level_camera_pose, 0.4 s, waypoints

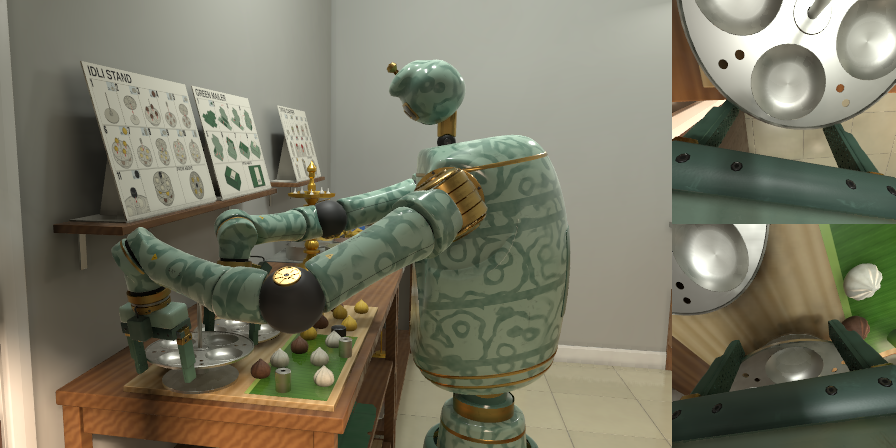R -208 382 1119, -4 99 -13, 90 -2 -43, 96. L -291 385 950, 10 98 15, 90 -3 -43, 96. Base. Camera 448, 0 14 99, 100 -1 0
R448595530496599487590498457096 L427596487510598515590497457096 B500500500

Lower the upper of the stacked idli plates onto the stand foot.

R448601529495599486590499457095 L428602489511598516590497456095
